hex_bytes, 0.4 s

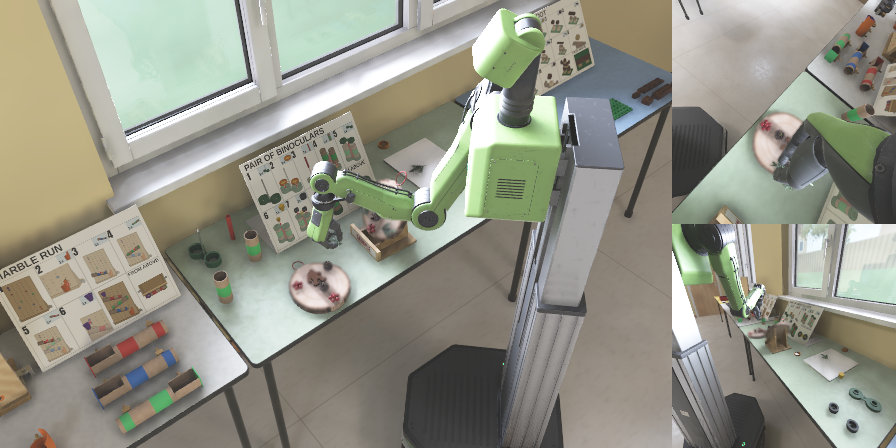R -74 1312 1264, 39 87 29, -62 48 -62, 1, tips 15 36 125, 16 58 126, 7 45 63, -10 43 56. Base. Camera 1480, -4 70 71, 100 6 0

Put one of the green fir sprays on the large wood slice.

8949079C0A0E80F15EFFA800800800800800800800800800800800800800800800
